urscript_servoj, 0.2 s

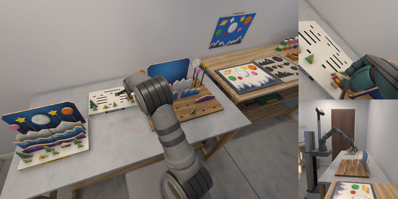R joints -17 38 -11 93 -6 13 19, 606 77 134, 0 1 -100, 100 -5 0, 2, tips 13 32 104, 17 47 105, 3 46 105. Torso joints 591. Base. Head -18 49. Camera 14 135 760, 62 -20 -75, -31 -95 0
servoj([-0.2955, 0.6671, -0.1839, 1.6201, -0.1011, 0.2308, 0.3308])
rq_move(248)
set_thumb([0.013, 0.032, 0.104])
set_index([0.017, 0.047, 0.105])
set_middle([0.003, 0.046, 0.105])
set_torso([0.591])
set_base([0.000, 0.000, 0.0000])
set_head([-0.3140, 0.8549])

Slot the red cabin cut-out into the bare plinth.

servoj([-0.3619, 0.8743, -0.2036, 1.3657, -0.1369, 0.2945, 0.4538])
rq_move(255)
set_thumb([0.014, 0.038, 0.102])
set_index([0.018, 0.044, 0.103])
set_middle([0.003, 0.043, 0.104])
set_base([0.000, 0.000, 0.0001])
